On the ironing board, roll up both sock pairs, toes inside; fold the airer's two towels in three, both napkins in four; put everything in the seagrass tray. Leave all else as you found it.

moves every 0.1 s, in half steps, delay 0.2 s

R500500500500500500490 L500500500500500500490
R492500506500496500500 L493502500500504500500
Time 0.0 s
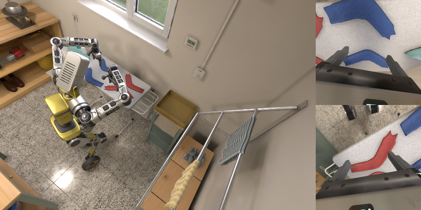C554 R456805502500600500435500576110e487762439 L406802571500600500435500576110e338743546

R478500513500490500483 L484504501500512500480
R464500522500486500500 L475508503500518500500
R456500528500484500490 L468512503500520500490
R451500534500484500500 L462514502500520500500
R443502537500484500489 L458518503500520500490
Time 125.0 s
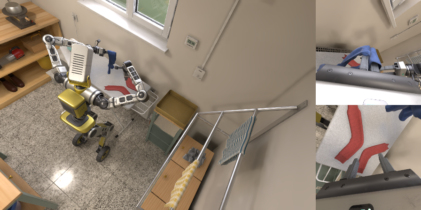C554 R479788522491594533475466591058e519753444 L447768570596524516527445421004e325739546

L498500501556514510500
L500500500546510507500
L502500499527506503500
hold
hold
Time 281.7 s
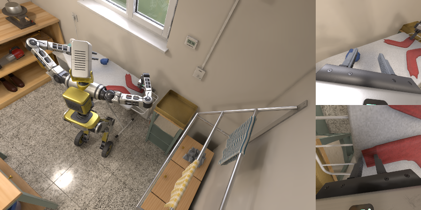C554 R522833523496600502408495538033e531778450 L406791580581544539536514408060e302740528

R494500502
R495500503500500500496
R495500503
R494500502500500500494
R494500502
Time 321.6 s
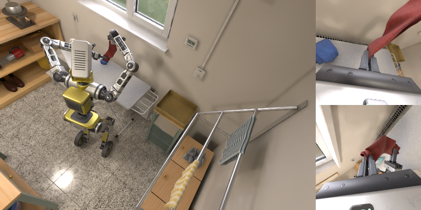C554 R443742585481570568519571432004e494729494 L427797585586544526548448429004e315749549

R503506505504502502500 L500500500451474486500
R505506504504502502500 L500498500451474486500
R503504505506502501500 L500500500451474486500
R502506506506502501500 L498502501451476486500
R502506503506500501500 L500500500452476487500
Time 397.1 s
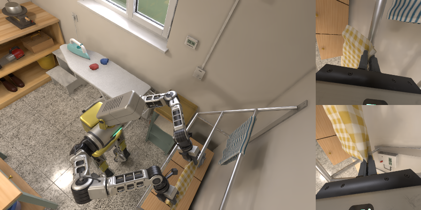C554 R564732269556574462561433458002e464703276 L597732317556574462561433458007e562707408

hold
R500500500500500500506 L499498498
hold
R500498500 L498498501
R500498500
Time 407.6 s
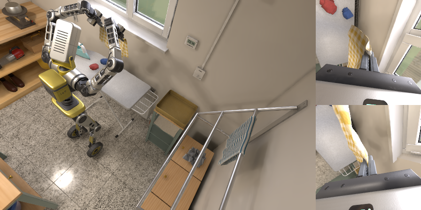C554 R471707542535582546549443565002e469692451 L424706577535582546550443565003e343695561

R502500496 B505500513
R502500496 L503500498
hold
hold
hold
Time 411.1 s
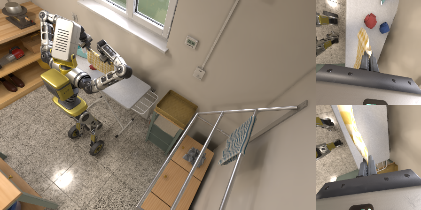C554 R447754518516596523555472579002e483701449 L399754551516596523555473579003e325704568

R484562477489500508500 L484560477489500508500e503482483
R486560480490500507500 L486558480489500508500e509486489
R490558485490500507500 L490558485490502507500e514490492
R494556492490500507500 L494558492492502506500e520494498
R500554500493500505500 L500554500493500505500e525500504
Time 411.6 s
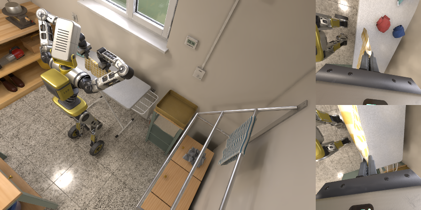C554 R442771512509599513556484581002e486704452 L394770545508599513556485581003e324698563

R505552507495500503500 L505552507495500503500e527506511
R510546515495500503500 L510546515495500503500e526512513
R515540521 L515540521
R519534528498500501500 L521532530496500501500
R523528533498500501500 L523528533
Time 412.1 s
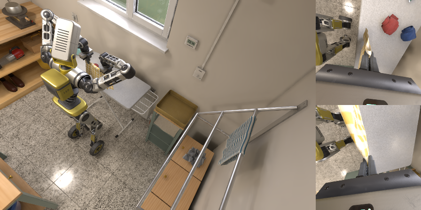C554 R443784513505600507557492582002e488709459 L395784546505600507557491582003e331698565

R526526538497500502500 L525526536498500501500
R529526538497500502500 L526526538498500504500
R529530538497500502500 L528528539497500502500
R526532538 L526532538497500502500
R524532537497500502500 L525534536
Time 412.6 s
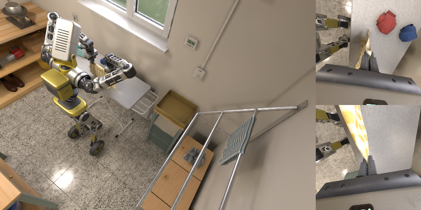C554 R450792522503600504557495582002e490714465 L402792556503600504557495582003e337704569

R524532534e499516527 L524534534498500501500
R523534533498500504500e500516524 L523534533497500502500
R522534531 L523534533497500502500
R522534531497500502500 L522532531497500502500
R519532528 L519530528
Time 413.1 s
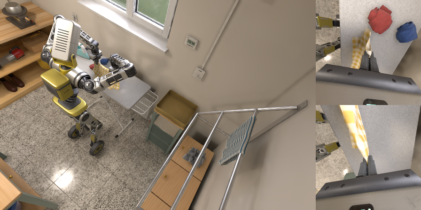C554 R456801532501600501557499582002e491719473 L408801565501600501557498582003e344711574

R511520516498500501500 L511520516498500501500
hold
R500498500
hold
hold
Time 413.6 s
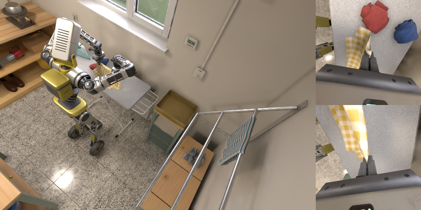C554 R460806536500600500557500582002e491724477 L411806570500600500557500582003e349717576

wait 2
R511514509498500501500 L512514511
R523528518497500502500 L524528520497500502500
R529534521497500502500 L529534521
R527532518497500502500 L527530518497500502500
R526530513 L525528512496500501500
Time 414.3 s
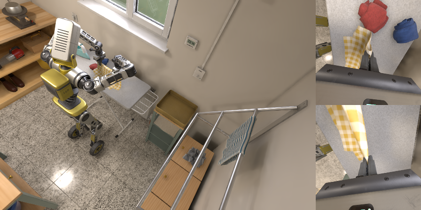C554 R462809538499600498557502582002e491726479 L414809572499600499557502582003e351719577

R525530512497500502500 L525530512
R525528512 L525530512497500502500
R524528510497500502500 L526528509
R526528509 L526528509497500502500
R526528509497500502500 L524528510
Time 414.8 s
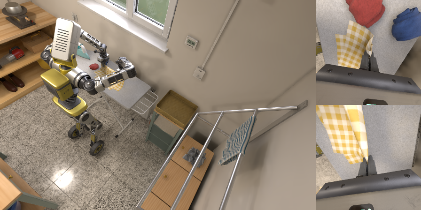C554 R469817542497600496557505582002e491732482 L421817576497600495557505582003e359727578

R524530510497500502500 L522528511497500502500
R522530511497500502500 L522528511497500502500
R521528512497500502500 L522530511497500502500
R519528513 L520530515497500502500
R518528515497500502500 L519528516
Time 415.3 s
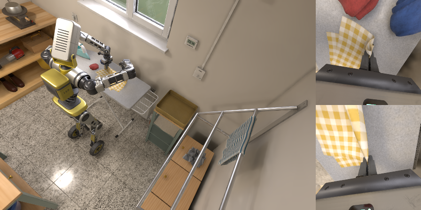C554 R475825545495600493557509582002e491739485 L427825578495600492557509582003e366736577

R516526516 L515526514498500501500
R510516510498500501500 L509516509498500501500
hold
L500500500
hold
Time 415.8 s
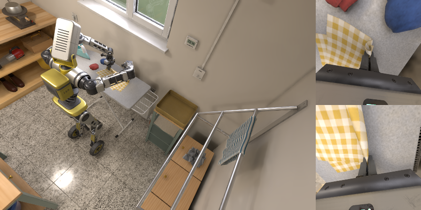C554 R479832548493599490557512582002e489745489 L431831582493599490557512581003e372744575

R500500500500500500516 L501502502500498500515
hold
L500500500
hold
hold
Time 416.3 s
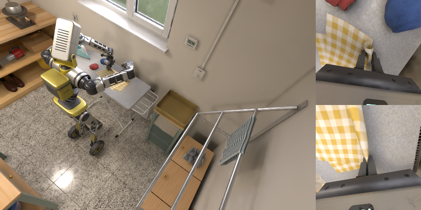C554 R479832548493599490556512582002e489745489 L431832582493599490556512582018e372744575

hold
hold
hold
R500498500500500500512 L500500500500500500512
L500498500
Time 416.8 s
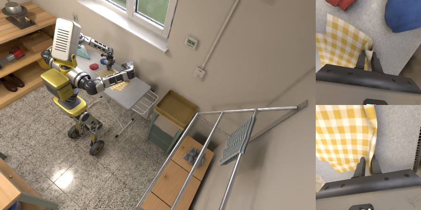C554 R479832548493599490556512582018e489745489 L431831582493599490556512582018e372744575

R500494500500500500504 L500494500500500500515
R500486500 L500486500
R500476500 L500478500
R498472497502502499500 L499474498502504499500
R494472495503504498500e503474490 L495474496503506498500
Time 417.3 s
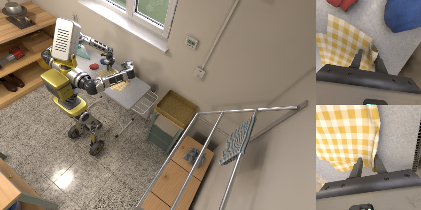C554 R479830548493599490556512582034e489744489 L431830582493599490556512582034e372743575

R484472487502506496500e504470485 L488472494503506498500
R475472478502506496500e507468478 L480472489503506498500
R467474470503506498500e509470474 L471474483503506498500
R458480464503506498497e508470473 L465478478503506498500
R453488460503506498500e506474477 L458486475503506498500
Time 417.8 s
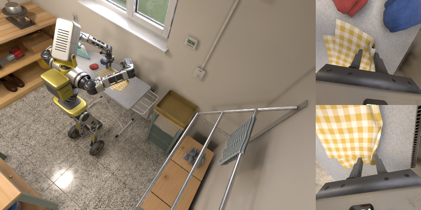C554 R476823546495600492560509580034e490737485 L429823580495600493560509580034e368736576

R449492458503506498500e506478477 L454492473502506496500
R449498455503506498500e510496476 L452498473503506498500
R446504455503506498500e511506480 L453504472503506498497
R449510455503506498500 L455510470503506498500
R449514458503506498500 L454518473503506498500
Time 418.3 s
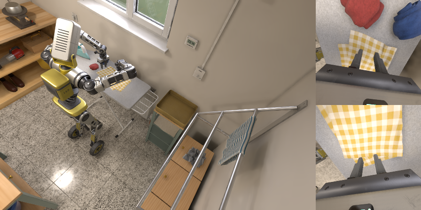C554 R464819535497600496564505577031e493732479 L418820574497600496564505576034e357728578

R454520462503506498500 L460524477503506498500e469512512
R459526465503506498500 L466528480502506496500e470530516
R467532470500506497500e500520510 L474532484502506496500e477536516
R474534477503506498500e504534509 L483534490503506498500e482536513
R484534487503506498500e503534508 L489532495503506498500e492536510
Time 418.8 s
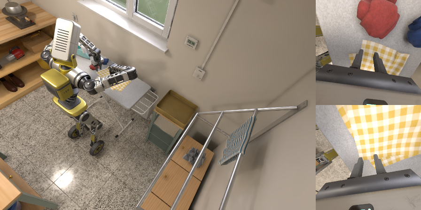C554 R451824524500600500568500573031e493732478 L407824567500600499569500573031e349728581

R491530494503506498500 L496526498503506498500e491530509
R496518498 L499514498e498516504
hold
L500500500
hold
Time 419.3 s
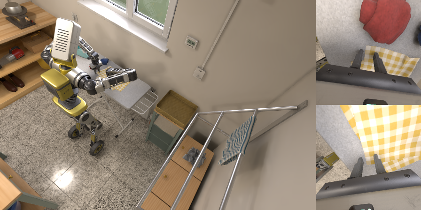C554 R447831521502600502572497570031e494739480 L404832565502600502572497569031e347736583

hold
R500504500 L500504500
R499508498 L500508500e495516503
R498512497 L499512498e493524505
R496510498500500500494 L499510498500500500495e493522505
